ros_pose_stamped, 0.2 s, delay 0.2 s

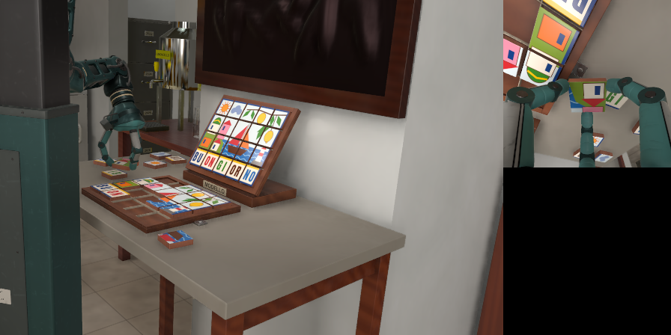R 251 -60 863, 7 2 -100, 57 82 6, 55, tips 0 -36 152, 32 19 152, -29 17 152. Base. Camera -957 -653 1195, 95 19 -24, 21 -97 6
pose: {position: {x: 0.2511, y: -0.0605, z: 0.8631}, orientation: {x: 0.300, y: 0.953, z: 0.022, w: 0.031}}
gripper: {position: 0.0546}
thumb: {thumb_x: 0.0000, thumb_y: -0.0363, thumb_z: 0.1525}
index: {index_x: 0.0325, index_y: 0.0187, index_z: 0.1523}
middle: {middle_x: -0.0286, middle_y: 0.0165, middle_z: 0.1516}
base: {forward: 0.0000, left: 0.0000, turn_left: 0.000}

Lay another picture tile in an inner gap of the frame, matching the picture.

pose: {position: {x: 0.1925, y: -0.1322, z: 0.8605}, orientation: {x: 0.480, y: 0.875, z: 0.043, w: 0.035}}
gripper: {position: 0.0397}
thumb: {thumb_x: 0.0000, thumb_y: -0.0251, thumb_z: 0.1498}
index: {index_x: 0.0191, index_y: 0.0111, index_z: 0.1484}
middle: {middle_x: -0.0189, middle_y: 0.0113, middle_z: 0.1484}
